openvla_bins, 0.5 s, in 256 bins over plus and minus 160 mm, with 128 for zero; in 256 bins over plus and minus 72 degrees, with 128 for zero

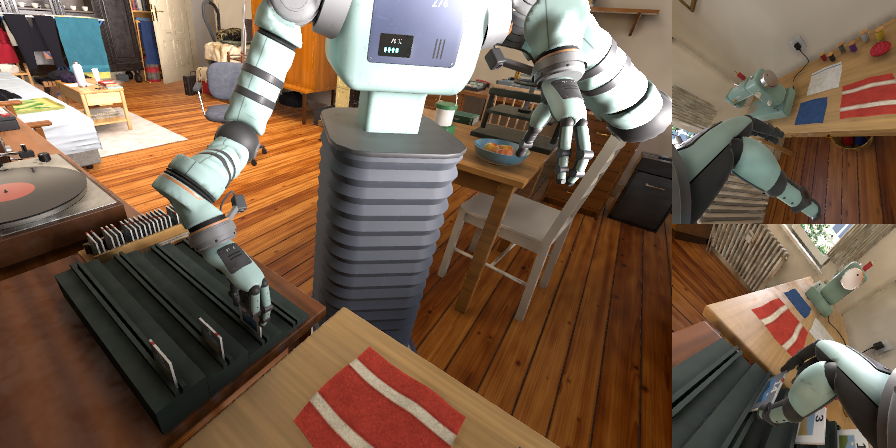R -132 132 509, -8 85 52, 77 38 -51, 31, tips 13 8 105, 13 68 105, 5 37 62. L 300 -89 488, -8 85 52, -13 -53 84, 81, tips 13 10 103, 18 -89 104, 3 -90 105. Base. Camera 1217, 7 -85 -52

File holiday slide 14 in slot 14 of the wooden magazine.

128 124 125 128 128 128 47 129 132 127 129 126 128 128 128 125 128 128 128 128 128 128 255 128 128 128 128 128 128 128 128 128 128 128 128
